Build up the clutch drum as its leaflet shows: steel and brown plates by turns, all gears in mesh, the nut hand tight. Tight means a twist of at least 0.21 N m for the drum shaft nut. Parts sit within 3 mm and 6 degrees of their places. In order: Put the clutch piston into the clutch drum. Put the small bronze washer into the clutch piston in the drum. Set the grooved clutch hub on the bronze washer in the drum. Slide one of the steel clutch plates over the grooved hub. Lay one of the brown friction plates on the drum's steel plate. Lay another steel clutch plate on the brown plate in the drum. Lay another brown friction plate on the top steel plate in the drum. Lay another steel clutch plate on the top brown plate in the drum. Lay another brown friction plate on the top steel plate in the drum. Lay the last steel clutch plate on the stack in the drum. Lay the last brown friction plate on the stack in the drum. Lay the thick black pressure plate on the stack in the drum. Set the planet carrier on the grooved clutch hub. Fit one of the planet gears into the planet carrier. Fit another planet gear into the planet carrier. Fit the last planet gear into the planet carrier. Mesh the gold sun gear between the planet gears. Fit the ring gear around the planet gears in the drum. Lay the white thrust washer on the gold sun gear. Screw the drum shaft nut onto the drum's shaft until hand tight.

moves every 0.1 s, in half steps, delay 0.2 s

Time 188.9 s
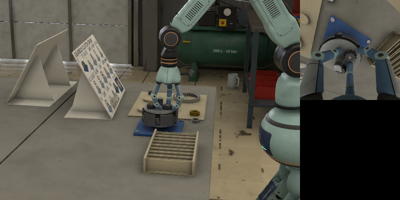C516 R519631686500600500485500401046t500469646i527515646m474515646e581508690

R498424527t500507498i493496498m509495498
R495434561t500501500i498499500m501499500
R490468599499498498500t500503500i496498499m503498499
R487498622499496498500t500497501i504502501m496502501
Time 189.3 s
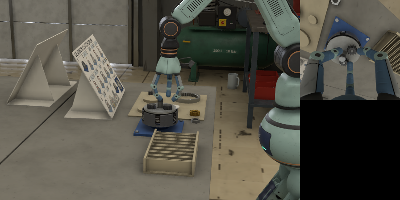C516 R519621689499600500485500401039t500472645i523514645m477513645e587504691

R486508628t500498501i504502501m497502501
R487512629502498499500
R488512628503496501500
R488514631503496501500
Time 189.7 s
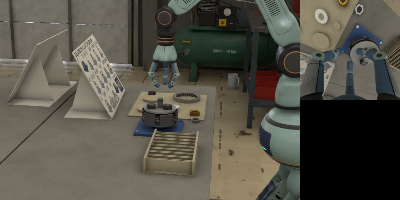C516 R516617713500600499487499401041t500471646i524514646m476514646e586505699

R488514631
R487512627502498499500
R487512627502496499500
R487512629503496501500
